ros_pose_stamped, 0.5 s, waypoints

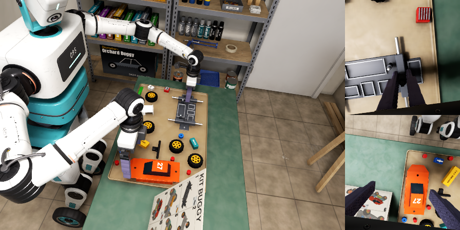R 425 -262 203, 0 0 -100, 0 100 0, 128. L 596 280 28, 0 0 -100, 0 100 0, 17. Base. Camera 555 -709 901, -2 69 -72, 99 13 9
right_pose: {position: {x: 0.4251, y: -0.2616, z: 0.2035}, orientation: {x: 0.002, y: 1.000, z: 0.000, w: 0.000}}
right_gripper: {position: 0.1280}
left_pose: {position: {x: 0.5958, y: 0.2797, z: 0.0284}, orientation: {x: 0.002, y: -1.000, z: 0.000, w: 0.000}}
left_gripper: {position: 0.0174}
base: {forward: 0.0000, left: 0.0000, turn_left: 0.000}

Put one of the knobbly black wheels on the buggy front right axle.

right_pose: {position: {x: 0.4406, y: -0.2544, z: 0.1894}, orientation: {x: 0.093, y: 0.996, z: 0.000, w: 0.000}}
right_gripper: {position: 0.0880}
left_pose: {position: {x: 0.5915, y: 0.2770, z: 0.0404}, orientation: {x: 0.025, y: -1.000, z: 0.000, w: 0.000}}
left_gripper: {position: 0.0002}
base: {forward: -0.0001, left: 0.0000, turn_left: 0.000}
